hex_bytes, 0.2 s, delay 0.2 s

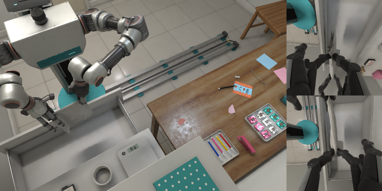R -427 875 390, 23 96 14, 51 0 -86, 0, tips 0 -6 146, 23 78 145, 0 11 148, -23 77 146. L -303 874 459, -23 96 -14, 50 0 -86, 0, tips 0 4 145, 23 -78 145, 0 -13 147, -23 -77 145. Base. Camera 1857, 1 87 49, 100 -1 0

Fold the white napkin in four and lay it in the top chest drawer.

77F7A296687F802804FFF8008008008008008008008008008008008008487A197488A7E9809FF1800800800800800800800800800800800800800800800
